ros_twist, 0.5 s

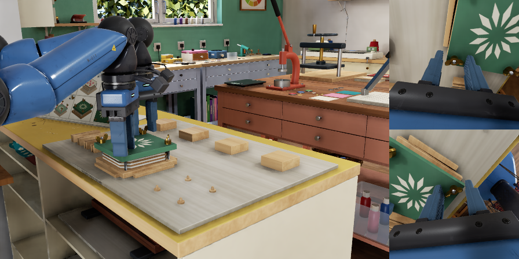R 452 -54 923, 0 0 -100, -73 -68 0, 40. L 563 52 923, 0 0 -100, -100 -1 0, 40. Base. Camera 78 -758 1163, 60 76 -25, 78 -63 -2

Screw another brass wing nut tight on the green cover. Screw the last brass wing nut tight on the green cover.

right_twist: {linear: {x: 0.000, y: 0.001, z: 0.000}, angular: {x: -0.01, y: 0.00, z: 1.85}}
right_gripper: {position: 0.025}
left_twist: {linear: {x: 0.001, y: 0.000, z: 0.000}, angular: {x: 0.00, y: 0.00, z: 1.85}}
left_gripper: {position: 0.023}
cmd_vel: {linear: {x: 0.000, y: 0.000}, angular: {z: 0.000}}
